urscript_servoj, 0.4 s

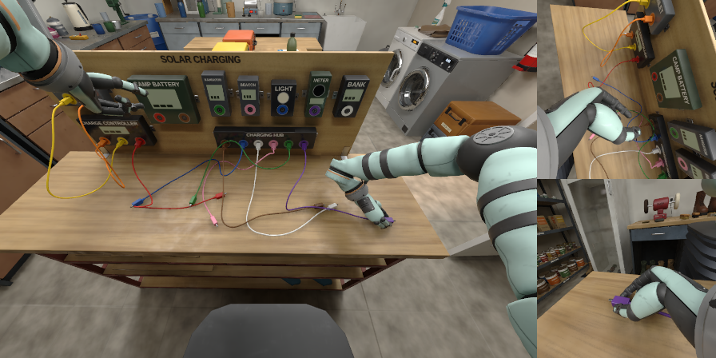R joints 92 47 -118 86 -121 132 23, 394 -355 15, -4 -79 -62, -100 5 0, 4, tips 13 26 104, 13 50 105, 6 37 58. L joints 87 91 -48 121 120 -99 -154, 498 261 331, 70 -55 -45, 0 -64 77, 11, tips 13 -23 104, 13 -56 105, 6 -36 63. Torso joints 242. Base. Head 0 42. Camera 142 0 504, 64 0 -76, 0 -100 0
servoj([1.6113, 0.8274, -2.0670, 1.5007, -2.1117, 2.3099, 0.3939]) # right
rq_move(241) # right
set_thumb([0.013, 0.026, 0.104]) # right
set_index([0.013, 0.050, 0.105]) # right
set_middle([0.006, 0.037, 0.058]) # right
servoj([1.5171, 1.5847, -0.8400, 2.1039, 2.0984, -1.7272, -2.6869]) # left
rq_move(221) # left
set_thumb([0.013, -0.023, 0.104]) # left
set_index([0.013, -0.056, 0.105]) # left
set_middle([0.006, -0.036, 0.063]) # left
set_torso([0.242])
set_base([0.000, 0.000, 0.0000])
set_head([0.0006, 0.7410])

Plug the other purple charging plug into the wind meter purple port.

servoj([1.7339, 0.8073, -2.0588, 1.5707, -2.0605, 2.4082, 0.3890]) # right
rq_move(255) # right
set_thumb([0.014, 0.038, 0.100]) # right
set_index([0.015, 0.038, 0.101]) # right
set_middle([0.006, 0.037, 0.055]) # right
servoj([1.5177, 1.5847, -0.8401, 2.1048, 2.0986, -1.7276, -2.6858]) # left
set_thumb([0.013, -0.022, 0.105]) # left
set_index([0.013, -0.056, 0.106]) # left
